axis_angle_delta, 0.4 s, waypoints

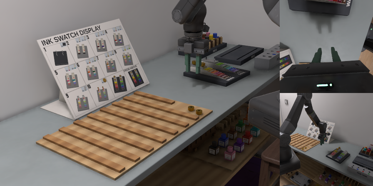R 518 80 92, 0 -1 -100, -89 -45 0, 32. Base. Camera -626 911 566, 82 -43 -37, -48 -88 -4

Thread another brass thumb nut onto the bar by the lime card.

position: -8.0 6.0 0.0; rotation: 0.00 0.00 1.00 47.6
base: 0.0 0.0 0.0
